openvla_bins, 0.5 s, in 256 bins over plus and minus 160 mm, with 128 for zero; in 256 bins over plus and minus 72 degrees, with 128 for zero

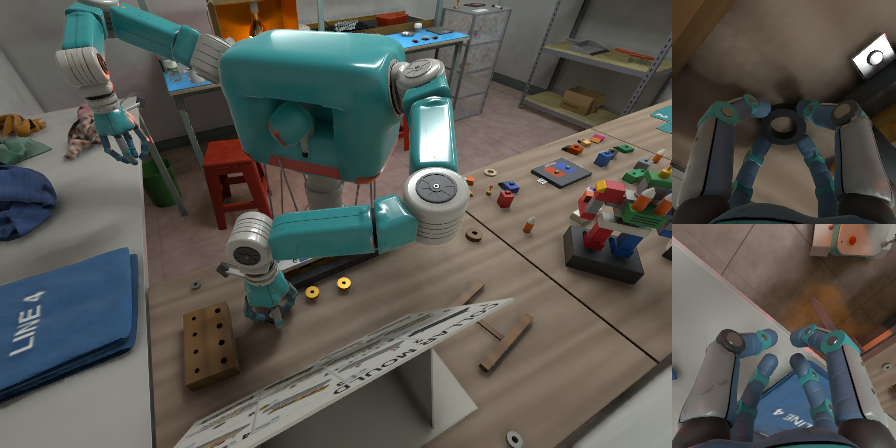R -515 -170 785, 4 73 68, 41 61 -68, 20, tips 0 -17 123, 17 0 123, 0 17 123, -17 0 123. L -129 182 639, 3 73 68, -45 -60 66, 37, tips 0 24 124, 25 0 124, 0 -26 123, -25 0 123. Base. Camera 576, -3 -73 -68

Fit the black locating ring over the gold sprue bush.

128 128 128 128 128 128 41 128 128 128 128 128 128 128 128 128 128 128 128 128 120 120 128 126 126 37 128 115 122 111 128 119 128 148 118 144 128 119 128 128 128
